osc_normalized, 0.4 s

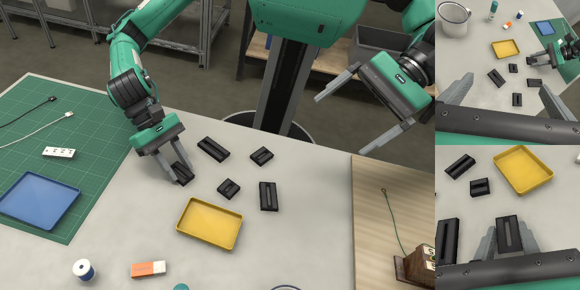R 649 -124 817, 25 67 -70, 94 -35 0, 37. L 565 161 1017, 52 -55 -65, -52 -81 27, 110. Camera 1002 70 1364, -63 -20 -75, -37 93 7

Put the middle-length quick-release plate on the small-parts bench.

[0.000, 0.004, 0.000, 0.000, 0.000, 0.000, 0.05, 0.000, 0.000, 0.000, 0.000, 0.000, 0.000, -1.00]
